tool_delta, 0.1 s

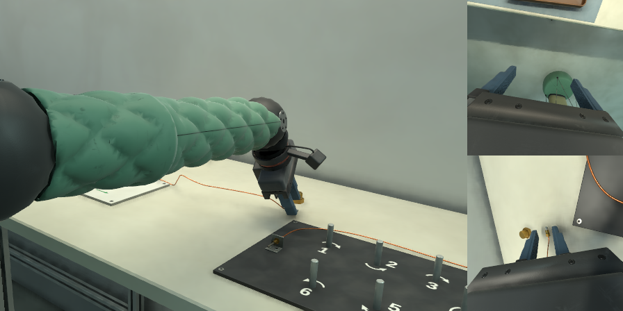R 131 321 871, 38 83 41, -23 52 -82, 28. L -742 126 893, 0 100 0, 76 0 -65, 110. Camera 346, 1 26 97, 100 -5 0

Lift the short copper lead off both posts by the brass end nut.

R500500473500500500512 L500501500500500500500
